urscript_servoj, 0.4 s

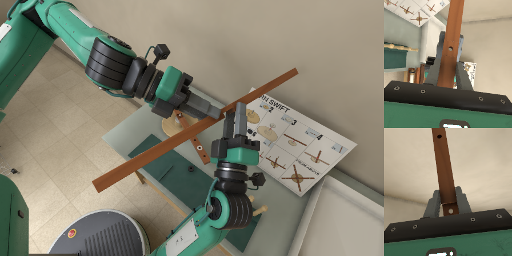R joints 41 -8 -6 102 -116 50 78, 696 0 474, 53 78 34, -16 49 -86, 30. L joints 116 37 -92 113 -115 48 130, 628 6 489, 71 -55 -45, 16 -49 86, 30. Torso joints 606. Base. Camera 477 -186 779, 29 50 -82, 89 -45 4
servoj([0.7178, -0.1367, -0.1064, 1.7738, -2.0236, 0.8663, 1.3626]) # right
rq_move(187) # right
servoj([2.0211, 0.6389, -1.6136, 1.9635, -2.0006, 0.8401, 2.2613]) # left
rq_move(186) # left
set_torso([0.606])
set_base([0.000, 0.000, 0.0000])

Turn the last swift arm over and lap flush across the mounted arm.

servoj([0.7185, -0.1361, -0.1063, 1.7728, -2.0236, 0.8669, 1.3632]) # right
rq_move(126) # right
servoj([2.0217, 0.6387, -1.6135, 1.9635, -1.9993, 0.8404, 2.2603]) # left
rq_move(209) # left
set_base([0.000, 0.000, 0.0003])
